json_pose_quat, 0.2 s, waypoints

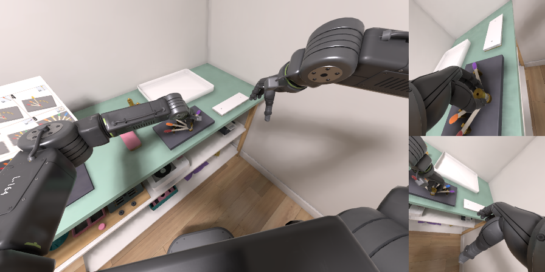R 421 -239 1074, 0 0 -100, 100 0 0, 81, tips 13 -10 103, 18 89 104, 3 90 105, -11 90 102, -24 88 86. L 580 -33 879, 0 0 -100, -94 35 0, 17, tips 13 -23 104, 21 -52 105, 4 -53 105, -8 -34 49, -18 -33 45. Base. Camera 129 -16 1334, 62 -12 -77, -18 -98 0
{"right": {"position": [0.421, -0.239, 1.074], "rotation": [0.001, -0.707, -0.707, 0.000], "gripper": 0.081, "thumb": [0.013, -0.010, 0.103], "index": [0.018, 0.089, 0.104], "middle": [0.003, 0.090, 0.105], "ring": [-0.011, 0.090, 0.102], "little": [-0.024, 0.088, 0.086]}, "left": {"position": [0.580, -0.033, 0.879], "rotation": [0.000, -0.571, 0.821, -0.002], "gripper": 0.017, "thumb": [0.013, -0.023, 0.104], "index": [0.021, -0.052, 0.105], "middle": [0.004, -0.053, 0.105], "ring": [-0.008, -0.034, 0.049], "little": [-0.018, -0.033, 0.045]}, "base": [0.000, 0.000, 0.000]}

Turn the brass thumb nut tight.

{"left": {"position": [0.580, -0.032, 0.879], "rotation": [0.000, -0.534, 0.845, -0.001], "gripper": 0.002, "thumb": [0.015, -0.046, 0.095], "index": [0.018, -0.040, 0.100], "middle": [0.004, -0.043, 0.100], "ring": [-0.009, -0.035, 0.048], "little": [-0.018, -0.034, 0.044]}}
